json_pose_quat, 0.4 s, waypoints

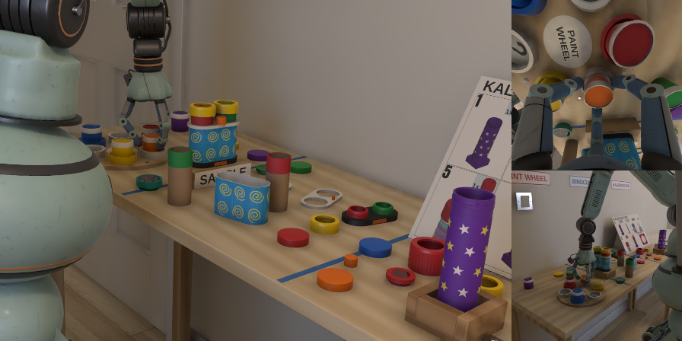R 327 211 46, 5 -3 -100, 81 -58 6, 49, tips 0 -31 146, 29 17 146, -28 17 146. Base. Camera -523 -990 451, 66 68 -30, 73 -68 6
{"arm": {"position": [0.327, 0.211, 0.046], "rotation": [0.025, 0.890, 0.456, 0.013], "gripper": 0.049, "thumb": [0.000, -0.031, 0.146], "index": [0.029, 0.017, 0.146], "middle": [-0.028, 0.017, 0.146]}, "base": [0.000, 0.000, 0.000]}

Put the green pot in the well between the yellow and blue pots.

{"arm": {"position": [0.333, 0.209, 0.084], "rotation": [0.025, 0.888, 0.458, 0.014], "gripper": 0.069, "thumb": [0.000, -0.042, 0.146], "index": [0.037, 0.022, 0.146], "middle": [-0.037, 0.021, 0.146]}}
